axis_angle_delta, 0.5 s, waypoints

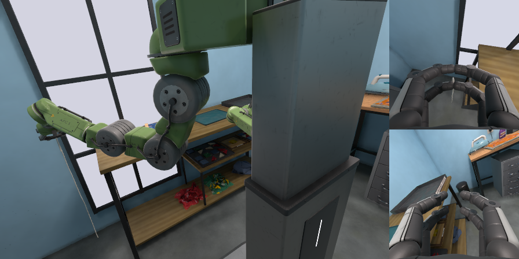R 480 -487 906, 22 -96 -19, -91 -13 -40, 22, tips 18 -19 147, 18 19 146, -18 19 146, -18 -19 146. L 688 602 1020, 81 18 -56, 21 -98 0, 0, tips 18 5 132, 18 -5 132, -18 -7 132, -18 5 132. Base. Camera -326 384 1290, 83 -42 -38, -49 -87 -11

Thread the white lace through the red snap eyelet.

right position: 6.0 11.4 -0.6; rotation: -0.37 0.28 0.89 21.0; gripper: 2.2; thumb: 0.0 0.0 0.0; index: 0.0 0.0 0.0; middle: 0.0 0.0 0.0; ring: 0.0 0.0 0.0
left position: 9.5 -7.8 1.3; rotation: 0.12 -0.80 -0.58 8.0; thumb: 0.0 -0.9 -0.6; index: 0.0 1.3 -0.9; middle: 0.0 1.3 -0.8; ring: 0.0 -1.3 -0.8
base: 0.0 0.0 0.0
